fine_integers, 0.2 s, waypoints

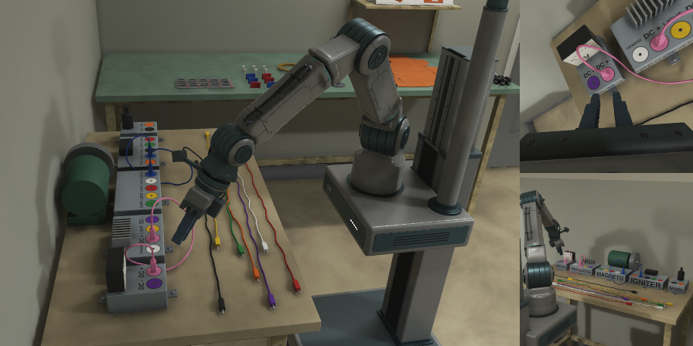R 644 302 937, 48 8 -87, -40 -86 -30, 19. Base. Camera 715 1209 1580, -22 -85 -48, -97 22 5
64369,30238,93684,-27676,7079,-6852,1891,0,0,0

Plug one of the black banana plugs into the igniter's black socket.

63143,30329,95510,-27006,8773,-5036,1891,-1,0,-1
